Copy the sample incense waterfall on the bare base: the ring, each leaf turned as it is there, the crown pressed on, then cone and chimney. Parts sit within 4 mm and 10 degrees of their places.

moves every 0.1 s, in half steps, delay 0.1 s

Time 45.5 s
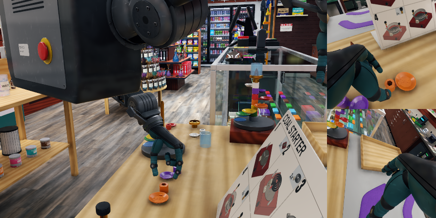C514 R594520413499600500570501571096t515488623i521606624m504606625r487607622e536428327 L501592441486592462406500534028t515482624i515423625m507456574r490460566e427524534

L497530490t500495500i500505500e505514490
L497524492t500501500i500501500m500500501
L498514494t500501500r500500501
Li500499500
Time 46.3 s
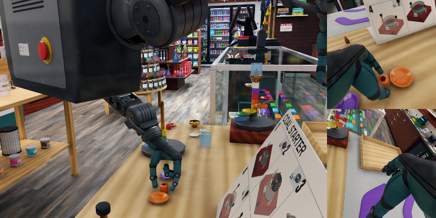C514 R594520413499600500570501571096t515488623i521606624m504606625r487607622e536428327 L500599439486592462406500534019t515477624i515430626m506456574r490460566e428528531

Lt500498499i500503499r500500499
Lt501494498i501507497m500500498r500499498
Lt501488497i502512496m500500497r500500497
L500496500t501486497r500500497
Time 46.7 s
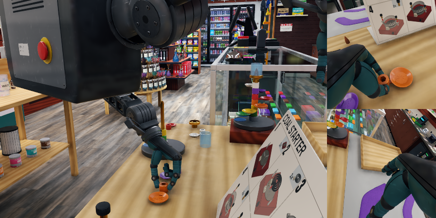C514 R594520413499600500570501571096t515488623i521606624m504606625r487607622e536428327 L500599439486592462406500534010t515472624i515437625m506456574r490460565e428528531

L500482502i502512497m500500497r500500497
L500462506500498500500t501487496i502513496m500500497r500500497
L498438522500494500500m500500497r500500497
L497424542500490502500m500500497r500500497
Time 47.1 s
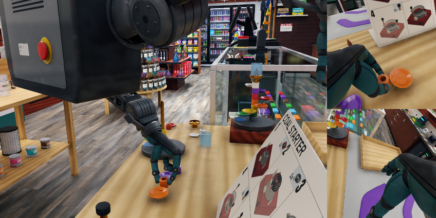C514 R594520413499600500570501571096t515488623i521606624m504606625r487607622e536428327 L500594440487592462406500533009t515470624i516436625m507456570r490460561e427526532

L497420564500486500500
L498422578500482500500m500500497r500499497
L498424584500480500500e440432528
L498426584500480502500m500500497e436430525
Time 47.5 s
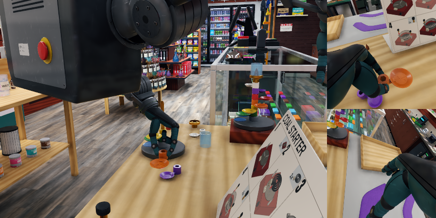C514 R594520413499600500570500571096t515488623i521606624m504606625r487607622e536428327 L500577453491592461402500522009t515470624i516436625m507456566r490459558e418516538

L498426584500480500500m500500497r500499499e435434515
L498426584500480500500
L498426584500480500500
L498426584500480502500
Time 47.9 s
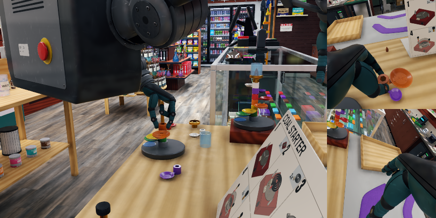C514 R594520413499600500570500571096t515488623i521606624m504606625r487607622e536428327 L500559473498592460400500505009t515470624i516436625m507456563r490458556e401499542

L498428586500478502500
L495432588500478500500
L497446596500478500500
L496462602500480500500
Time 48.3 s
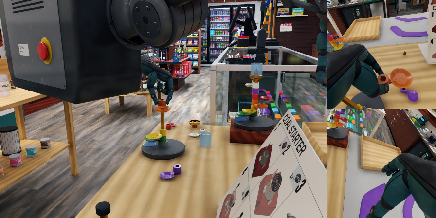C514 R594520413499600500570501571096t515488623i521606624m504606625r487607622e536428327 L499545492504592460401500489009t515470624i516436625m507456563r490458556e388491540

L498486602500482500500
L497508592500486500500
L499520570
L499518546
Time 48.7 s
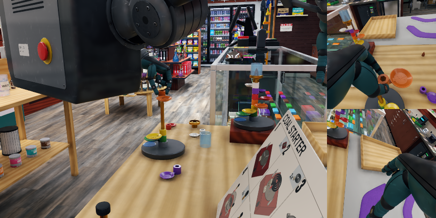C514 R594520413499600500570501571096t515488623i521606624m504606625r487607622e536428327 L499545509508592461402500480009t515470624i516436625m507456563r490458556e383490538

L500512524
L499504508500498500500
L500500500
Lt502487496m500499500r500499499
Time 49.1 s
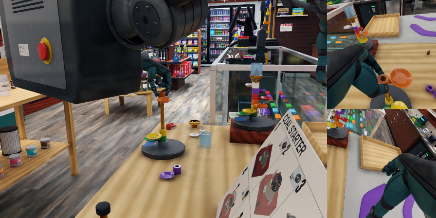C514 R594520413499600500570501571096t515488623i521606624m504606625r487607622e536428327 L499547514509591460402500479009t515470624i516436625m507456563r490458556e382491537

hold
L500502500496500500500
L500506498492498499500
L500508498492498499500
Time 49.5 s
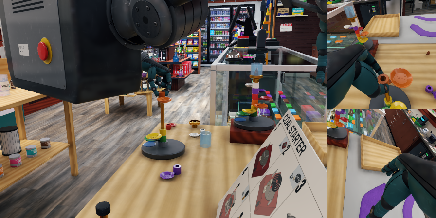C514 R594520413499600500570501571096t515488623i521606624m504606625r487607622e536428327 L499547514509591459402500479009t515470624i516436625m507455563r490457555e382491537

L500510500494498500500
L500512500
L500516500
L500520500e504498502
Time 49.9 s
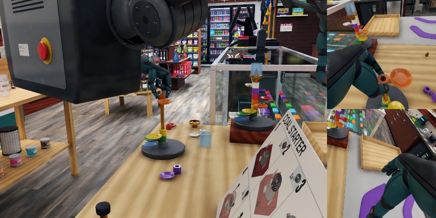C514 R594520413499600500570501571096t515488623i521606624m504606625r487607622e536428327 L499549513509589456403499478009t515470624i516436625m507455563r490457555e382491537

L500524500
L500528500
L500536500
L500554500
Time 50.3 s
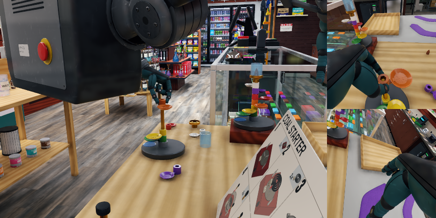C514 R594520413499600500570501571096t515488623i521606624m504606625r487607622e536429327 L499554513510589456403499478010t515470624i516436625m507455563r490457555e383492537

L500570500
L500578500
L500574500
L500558500
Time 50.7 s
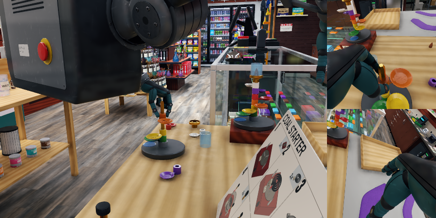C514 R594520413499600500570501571096t515488623i521606624m504606625r487607622e536428327 L499569513509589456403499478010t515470624i516436625m507455563r490457555e386496538

L500538500t502490497i501510497
L500520500t500497499i500503499
Lt500501500i500499500
Lt500503500i500497500
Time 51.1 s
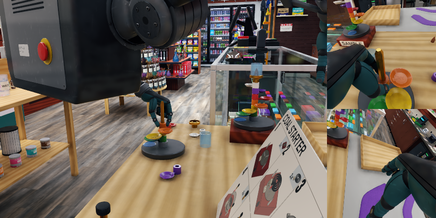C514 R594520413499600500570501571096t515488623i521606624m504606625r487607622e536428327 L499576513509589456403499478011t515472624i515435625m507455563r490457555e388499538

Lt500505500i500495500
Lt500506500i500494500m500501505r500502504
Lt500504500i500496500m500502507r500501505
Lm500502507r500501505
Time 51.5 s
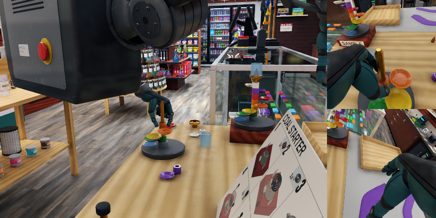C514 R594520413499600500570501571096t515488623i521606624m504606625r487607622e536428327 L499576513509589456403499478019t515477624i515430625m507456566r490458557e388499538

Lm500500506r500501506
Lr500501505
Lm499499503r500501504
hold
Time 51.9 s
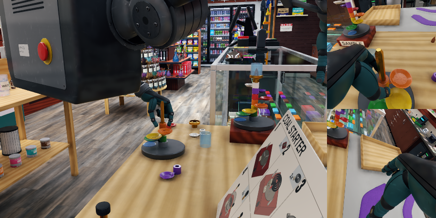C514 R594520413499600500570501571096t515488623i521606624m504606625r487607622e536429327 L499576513509589456403499478020t515478624i515429625m507457573r490459564e388499538

Lm500500501
L500498502r500500501
L497486512
L494474530t500505500i499495500
L490462555500498500500
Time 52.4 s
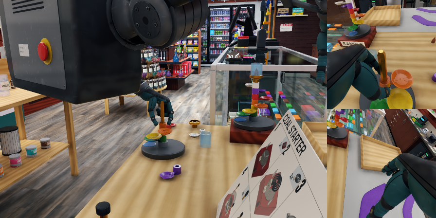C514 R594520413499600500570501571096t515488623i521606624m504606625r487607622e536429327 L498573516509589456403499478021t515479624i515428625m506457574r490460566e387498538

L490462579502494500500i500496500
L497482598502486500500e492484499
L504506609502478500500
L508520611502476500500
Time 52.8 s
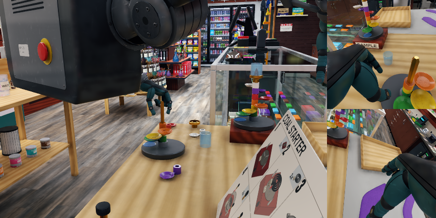C514 R594520413499600500570501571096t515488623i521606624m504606625r487607622e536429327 L498569532513590458404499471027t515482624i515424625m506457574r490460566e384496538

L508524611502476500500t500500501
L508524613504476500500
L510524613504474500500
L508530611504474500500
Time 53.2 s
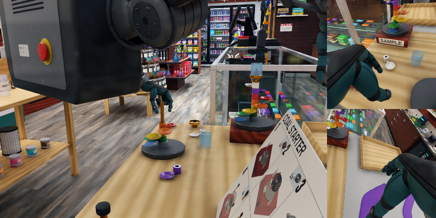C514 R594520413499600500570501571096t515488623i521606624m504606625r487607622e536429327 L500574559520591463412500452027t515483625i515424625m506457574r490460566e390498539

L508538605504474500500e543514511
L507550593504476502500
L506554579504476502500
L504552552502482500500
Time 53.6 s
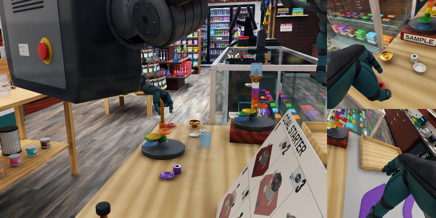C514 R594520413499600500570501571096t515488623i521606624m504606625r487607622e536428327 L502582577525591467420500440027t515483625i515424625m506457574r490460566e396501541

L502538532502488500500
L501522514502494500500
hold
hold
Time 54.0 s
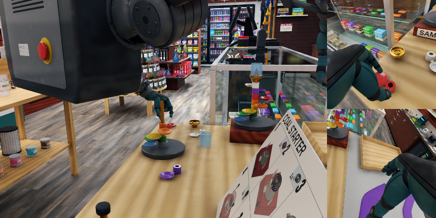C514 R594520413499600500570501571096t515488623i521606624m504606625r487607622e536428327 L502588583527592470425501434027t515483625i515424625m506457574r490460566e402505541

hold
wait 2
L498500500
hold
hold
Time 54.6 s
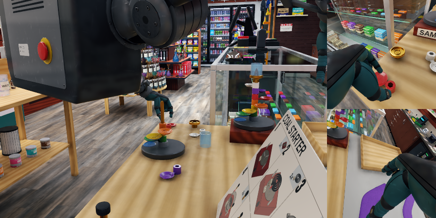C514 R594520413499600500570501571096t515488623i521606624m504606625r487607622e536428327 L502589583527592471425501434027t515483625i515424625m506457574r490460566e402505541

hold
L502512496
L507524492t500499500
L511532489t500494499i500504500r500500499
L511530489t500497500i500503500r500500499
